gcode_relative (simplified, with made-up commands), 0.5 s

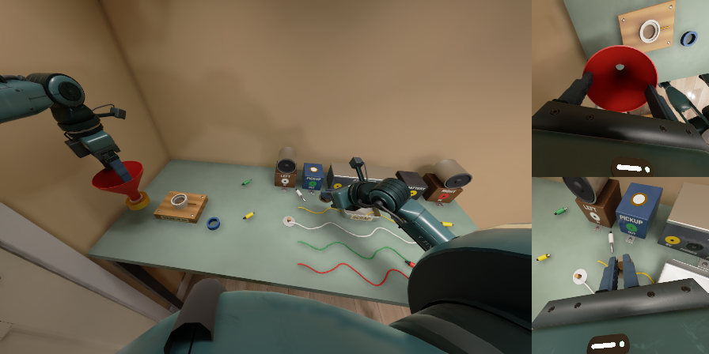R 436 -331 97, 72 13 -68, 18 -98 0, 11. L 581 263 215, -1 -2 -100, -77 -64 2, 90. Base. Head -16 42. Camera 109 -24 532, 71 -21 -67, -28 -96 0

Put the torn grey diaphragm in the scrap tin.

T1 G91 G1 X-32.5 Y-101.9 Z-7.1 A-0.4 B0.3 C-12.4 S7.9
T2 G91 G1 X0.0 Y0.0 Z0.0 A0.0 B0.0 C0.0 S95.1
